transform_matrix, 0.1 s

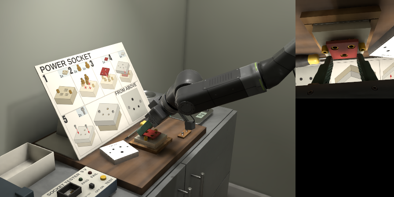R 687 285 74, 61 21 -77, -33 94 -1, 45. Camera -58 892 550, 72 -59 -36, -63 -78 1
matrix: -0.725 -0.329 0.605 0.687 -0.257 0.944 0.205 0.285 -0.639 -0.007 -0.769 0.074; gripper: 0.045

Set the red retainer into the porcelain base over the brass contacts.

matrix: -0.726 -0.329 0.604 0.687 -0.257 0.944 0.205 0.285 -0.638 -0.007 -0.770 0.071; gripper: 0.035
